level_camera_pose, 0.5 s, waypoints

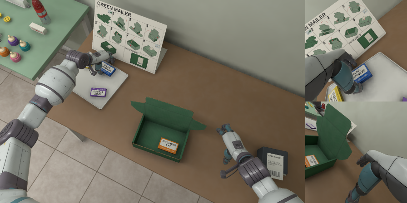R 319 1082 254, -2 99 14, -9 -14 99, 119, tips 22 -14 152, 30 129 154, 6 130 155. L -270 1234 748, 3 100 3, -60 4 -80, 69, tips 21 -19 154, 30 -113 155, 6 -103 155. Base. Camera 1260, 0 92 40, 100 0 0
R580771313498599514491486599119t500500500i500500500m500500500 L433808437503600503440504420069t500500500i500500500m500500500 B500500500

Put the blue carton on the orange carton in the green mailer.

R580771314t499500500m500500499 L433809437503600504440505420064t500496499i500499500m500502500
